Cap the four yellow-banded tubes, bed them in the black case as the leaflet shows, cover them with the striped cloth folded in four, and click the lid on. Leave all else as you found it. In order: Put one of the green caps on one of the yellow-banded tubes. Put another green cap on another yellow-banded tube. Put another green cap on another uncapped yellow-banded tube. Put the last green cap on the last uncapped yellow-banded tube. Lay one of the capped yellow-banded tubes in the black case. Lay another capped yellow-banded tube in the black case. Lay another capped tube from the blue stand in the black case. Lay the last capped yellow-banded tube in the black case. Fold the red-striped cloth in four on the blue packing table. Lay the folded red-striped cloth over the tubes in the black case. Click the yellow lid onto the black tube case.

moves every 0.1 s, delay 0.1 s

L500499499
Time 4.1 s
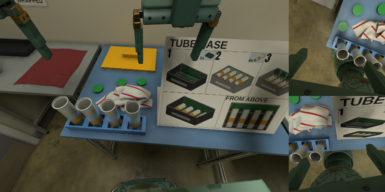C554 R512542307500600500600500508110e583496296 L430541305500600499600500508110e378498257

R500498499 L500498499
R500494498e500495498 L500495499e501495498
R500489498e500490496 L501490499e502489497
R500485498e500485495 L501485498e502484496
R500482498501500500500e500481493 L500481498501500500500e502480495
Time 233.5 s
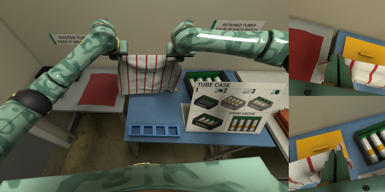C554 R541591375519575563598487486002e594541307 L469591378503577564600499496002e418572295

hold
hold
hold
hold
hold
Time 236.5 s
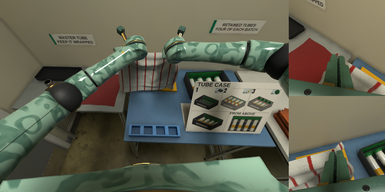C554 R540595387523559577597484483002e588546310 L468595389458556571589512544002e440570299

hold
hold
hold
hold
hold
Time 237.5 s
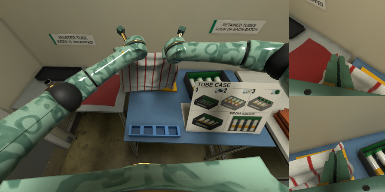C554 R540595387523559577597484483002e588546310 L468595389458556571589512544002e440570299

hold
hold
hold
hold
hold
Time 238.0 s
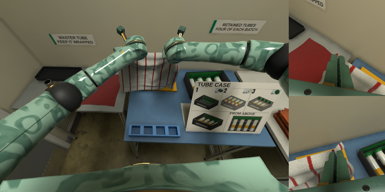C554 R540595387523559577597484483002e588546310 L468595389458556571589512544002e440570299

hold
R500508497500501500500 L499508497500501499500
R499517494499501500500 L498517494499501497500
R498523492 L498523492498502496500
R499523490498500500500 L499523490498502496500
R501522485497500500500e502507498 L501522485497502497500
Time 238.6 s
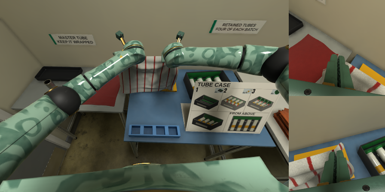C554 R540600385524560576597484483002e588549309 L467600388460558571590510542002e438573297

R502521479496501501500e505505497 L502520479496502497500e487514491
R504518474496501501500 L503517474496503498500
R505516471496501500500 L503516471496503498500
R506515469495501500500 L505515469495503498500
R506515468495501501500 L506514468495503498500
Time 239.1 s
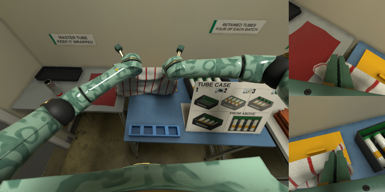C554 R541612374524565572597484483002e591553307 L468612376467565569593508537002e432582292

R506514468495501501500e510504494 L505514469495502499500e493515486
R505515468495501500500 L504515468495502499500
R504515469495501500500 L503515468495503499500
R503517468495501500500 L502516469495503498500
R502518469495502501500 L502517470494503498500
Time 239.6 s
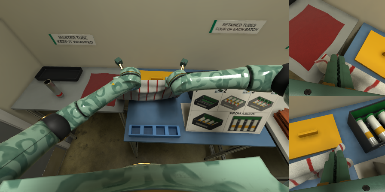C554 R544620357523571566597484483002e596557303 L471620360473572564595508531002e427591283

R501518470494502501500 L501519470494504499500e490511485
R500519470494501501500 L500520470494504499500e488509485
R499520470494501501500 L498520471494504499500e488509485
R498520471494501501500 L498520471493504499500e490509484
R498520472493501501500 L498520472493503499500e490508485
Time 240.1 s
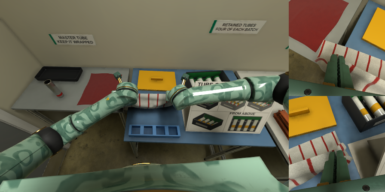C554 R544630341523578558597484483002e598562300 L471629344480579558597508523002e422597275

R499520474493501501500 L499520473493503498500
R499520475493501500500e497508498 L499520475493503498500
R498520476493502501500e496508499 L498520476493503499500
R498520477494502501500e497509498 L498520477493503499500
R499520479494501501500 L498520479493503499500
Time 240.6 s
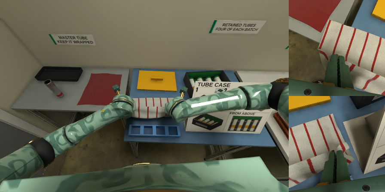C554 R543640327523585548597484483002e597567299 L470640330485586549598508516002e416601267

R499519480494501501500 L498519481493503499500
R498518483494501501500 L499518483494503499500
R498515486495501501500 L499515486495502500500
R499509492 L499509492497501500500
hold
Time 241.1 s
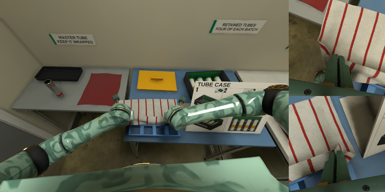C554 R542650318522590538597484482002e596572297 L470650320488591540599508510002e414602263

hold
hold
R500492506504498499500 L499491503505501500500
R499484512508497498500 L498483506509502500500
R498480516511496498500 L498478509512502499500
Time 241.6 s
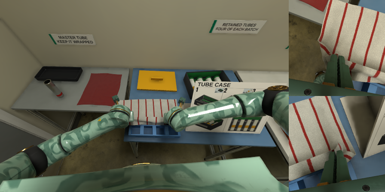C554 R542649319522588541597484484002e596572297 L469648321489590543599508509002e413602262

R498480518512496498500 L497478511513502499500e488493502
R499481520513496498500 L497480515515502500500
R499482523514497498500e498495504 L498483520515502501500
R499487525514497498500e496497504 L499489523514501501500
R499492528513497498500e495499504 L499495526511501501500
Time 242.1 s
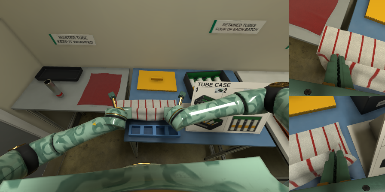C554 R541639330521576562598484487002e596570298 L468638329491577564600505507002e408599263

R500499528509498498500e495499504 L500502525507501500500
R500505526505499499500e493498505 L500506524
R500509525502500500500 L500510522
R500512523 L500512521499500500500
R500512521498500500500 L500511518
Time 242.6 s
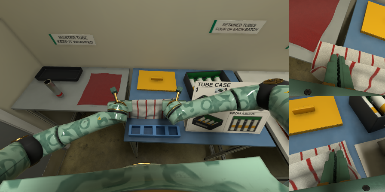C554 R541641344521568570598483487002e593569300 L468641341491571570600505507002e409597269

R500510517 L500509516499500500500
R500505510 L500506509499500500500
hold
R500500500
hold
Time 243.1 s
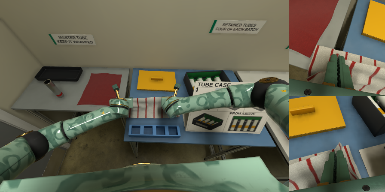C554 R541644349521569569598483487002e590569302 L468644347491572569600505507002e412596272

hold
hold
hold
R499505505496501500500 L499505504497498505500
R498511511493502499500 L499511510494496511500
R497515515491502497500e482497509 L498515514492495516500e535498518
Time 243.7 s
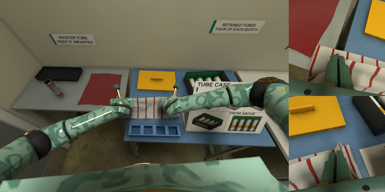C554 R541646351522571567598482487002e589569302 L468646349487573567599510509002e414596273

R497516515490502497500 L498516515491494517500e540495519
R498515513490502498500 L499516513491495514500
R499515512491502499500 L500516510491495510500
R500515509493502500500 L501516508491496506500
R500515508493502501500 L501515507492497502500
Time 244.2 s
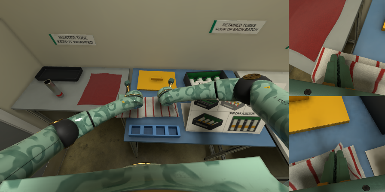C554 R540655358527581553596477487002e580569306 L467655356463576553592535514002e433594281

R501514506494501501500 L502515506493498499500
R501512505495501501500 L502513505495498499500
R501507502497501501500
L501502500
hold
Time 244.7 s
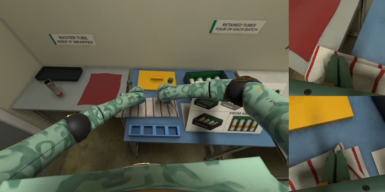C554 R540661361527585545596477487002e575572306 L468661358461580545592537514002e443590285

hold
hold
hold
R499503501499500501500 L504503501499501498500
R498506503497500502500 L507506503498501496500
R497507504496501503500 L510508504498502495500
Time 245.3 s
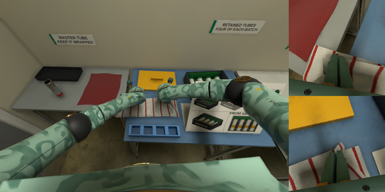C554 R540662361526586544597478487002e575572306 L469662359462581544593536513002e444590285

R498507503496501503500 L510509503498502494500
R497509502495501504500 L510509502498503493500
R495509502493501505500 L508507502497503492500
R496505501495501504500 L505504501498502494500
R499501501 L500502500499501497500
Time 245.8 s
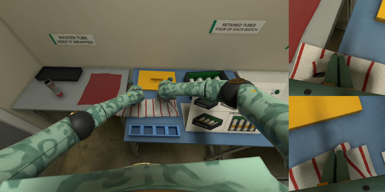C554 R538666363520592535598483487002e571574306 L473666361474587542596525508002e447589286

R502500500499500502500 L494501500499501497500
R504501500498500503500 L489500500499502495500
R505501500498500504500 L486500501499502494500
R505501501498500503500 L486501501499502494500
R503500500498500502500 L491500501
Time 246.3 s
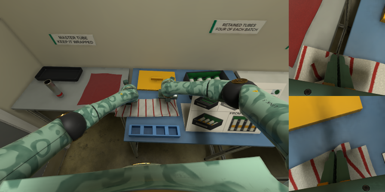C554 R540667363516593532598488487002e573574305 L469667361482589541598518505002e440590285

L497500500500501498500
hold
hold
R500500500
R500500500501500500534 L500499500500500500534
hold
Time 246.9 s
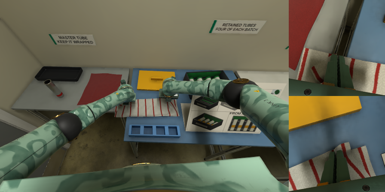C554 R540667363515594530599489487002e573574305 L468667361485590541599515504002e436590285

hold
hold
hold
hold
R502498499 L499498499
R505493499e506492503 L496493499
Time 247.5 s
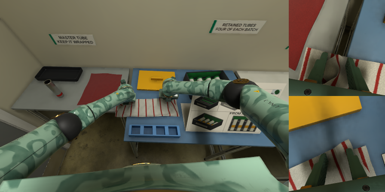C554 R540667363515594531599489487036e574574305 L468667361485590541599515504036e436590285

R506484500e511487505 L495485500e487497503
R504473501 L495475501
R501466501499500500500 L497468502
R499462500 L497463501
R493463495498499501500 L493462499
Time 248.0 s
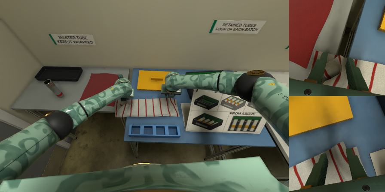C554 R542655364515594531599489487036e580567307 L466656361485590541599515504036e429589286

R480468485497498502500 L484462495501501500500
R467474475495497503500 L475463490502502499500e460495492
R460480468494496503500 L466466484503502498500
R456483465494496503500e487491507 L461467482503503497500
R455484465494496504500e484492507 L460469481503503497500
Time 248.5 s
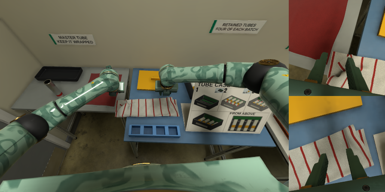C554 R530642355510596526599492492036e582559309 L456638357488589544599513502036e412587282

R456485465493495504500e481494507 L461469481503503498500
R457486465493495504500 L461469481502503498500
R461487468494496504500 L461469481502503497500
R469489475496497503500 L460469481503503497500
R479492484497498502500 L460469481503503498500
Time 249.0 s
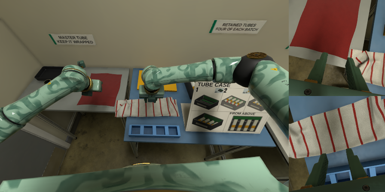C554 R507634336501599516600499501036e573556312 L434620346496587549600507496036e388580270

R491496492 L461469481503503498500
L462469481503503497500
L462468481503504497500
L461468480503504497500
L461469481503503497500
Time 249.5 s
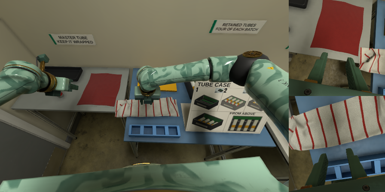C554 R503632333499599514600501502036e570555313 L414604337503584554599503490036e369564252

L465472483502503498500
R500500500 L474478487502502498500
L483485491
L492493496
L497497499500501500500
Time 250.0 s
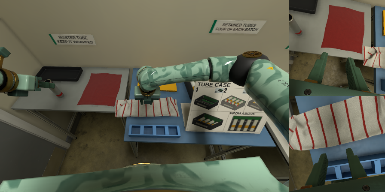C554 R503632334499599514600501502036e570556313 L400593330508582557599500487036e361545236

L500500500
hold
R500503501500500500540
R500513506501500500540
R501525512502500500540
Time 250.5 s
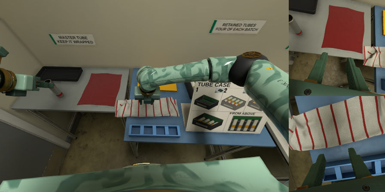C554 R503634334499599514600500502060e570556313 L400593330508582557599500486036e360544235

R501537518503499501525
R501544522503499501500
R501548523504499500500
R501546522504499500500
R501541518
